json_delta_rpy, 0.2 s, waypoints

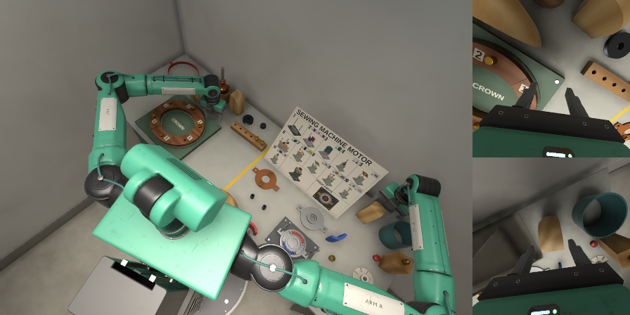R 479 -603 143, 0 0 -100, -54 -84 0, 69. L 613 202 86, 1 0 -100, 4 -100 0, 61. Base. Camera -14 -164 1015, 45 16 -88, 42 -91 4

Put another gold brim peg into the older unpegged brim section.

{"right": {"position": {"x": 0.0, "y": 0.0, "z": -0.3}}, "left": {"position": {"x": 0.2, "y": -65.3, "z": 0.2}, "rotation": {"roll": -0.6, "pitch": 0.2, "yaw": 13.5}}, "base": {"forward": 0.0, "left": -0.1, "turn_left": 0.0}}
